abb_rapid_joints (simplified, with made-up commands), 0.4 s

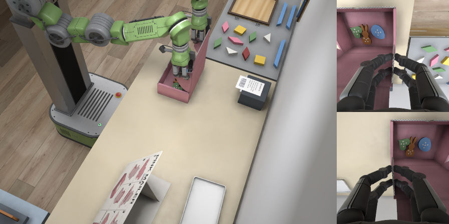R joints -10 29 62 22 46 -131 -35, 658 -100 186, 16 0 -99, -4 100 0, 0, tips 19 -6 146, 18 7 146, -18 8 146, -18 -5 146. L joints -9 29 68 15 44 -128 -37, 658 109 187, 16 0 -99, 3 100 0, 0, tips 18 8 146, 18 -5 146, -18 -7 146, -18 6 146. Torso joints 668. Base. Camera 891 -876 1179, -19 50 -85, 92 39 2
T_ROB_R: MoveAbsJ [-10.3,29.4,62.4,21.6,46.4,-131.4,-34.6], v10, fine, tool0;
T_ROB_R: g_MoveTo 0.0;
T_ROB_R: Set_thumb [18.5,-6.3,145.9];
T_ROB_R: Set_index [18.4,6.9,146.1];
T_ROB_R: Set_middle [-18.4,8.3,146.0];
T_ROB_R: Set_ring [-18.4,-4.9,146.3];
T_ROB_L: MoveAbsJ [-9.4,28.5,67.5,15.2,43.9,-127.5,-37.2], v10, fine, tool0;
T_ROB_L: g_MoveTo 0.0;
T_ROB_L: Set_thumb [18.3,7.8,146.0];
T_ROB_L: Set_index [18.4,-5.4,145.8];
T_ROB_L: Set_middle [-18.4,-7.0,146.2];
T_ROB_L: Set_ring [-18.4,6.2,146.3];
Set_torso [667.6];
Set_base [0.0,0.0,0.0];

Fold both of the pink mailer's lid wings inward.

T_ROB_R: MoveAbsJ [-11.5,30.2,62.9,19.3,44.5,-130.4,-24.5], v30, fine, tool0;
T_ROB_R: Set_thumb [18.6,8.9,138.4];
T_ROB_R: Set_index [18.4,-14.4,134.6];
T_ROB_R: Set_middle [-18.4,-12.5,135.5];
T_ROB_R: Set_ring [-18.4,17.8,134.0];
T_ROB_L: MoveAbsJ [-10.7,29.4,65.5,16.8,43.3,-129.0,-25.4], v20, fine, tool0;
T_ROB_L: Set_thumb [18.5,-6.5,139.0];
T_ROB_L: Set_index [18.4,14.3,134.9];
T_ROB_L: Set_middle [-18.4,15.1,134.2];
T_ROB_L: Set_ring [-18.4,-15.8,134.3];
Set_base [0.1,0.0,0.0];
